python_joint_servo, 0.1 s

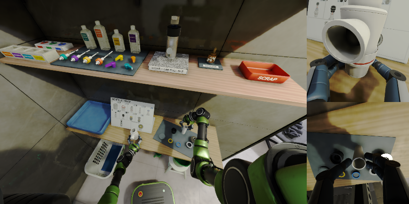R joints 23 13 88 41 -98 99, 535 -340 118, 0 1 -100, -43 -90 -1, 30, tips 0 -23 145, 12 24 146, -12 24 147. L joints -6 -9 66 117 -41 -32, 539 115 27, 97 -4 -22, -4 -100 0, 50, tips 0 33 144, 12 -33 146, -12 -34 146. Torso joints 808. Base. Camera 111 -9 934, 68 -7 -73, -11 -99 0
right.servo_j([0.410, 0.221, 1.544, 0.711, -1.702, 1.723])
right.gripper.move(0.030)
right.move_thumb(0.000, -0.023, 0.145)
right.move_index(0.012, 0.024, 0.146)
right.move_middle(-0.012, 0.024, 0.147)
left.servo_j([-0.109, -0.158, 1.152, 2.033, -0.715, -0.562])
left.gripper.move(0.050)
left.move_thumb(0.000, 0.033, 0.144)
left.move_index(0.012, -0.033, 0.146)
left.move_middle(-0.012, -0.034, 0.146)
torso.move(0.808)
base.move(0.000, 0.000, 0.000)

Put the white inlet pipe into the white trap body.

right.servo_j([0.410, 0.224, 1.544, 0.711, -1.705, 1.725])
right.gripper.move(0.009)
right.move_thumb(0.000, -0.011, 0.142)
right.move_index(0.012, 0.015, 0.144)
right.move_middle(-0.012, 0.015, 0.145)
left.servo_j([-0.111, -0.157, 1.144, 2.036, -0.713, -0.564])
left.gripper.move(0.035)
left.move_thumb(0.000, 0.005, 0.136)
left.move_index(0.012, -0.008, 0.139)
left.move_middle(-0.012, -0.007, 0.139)
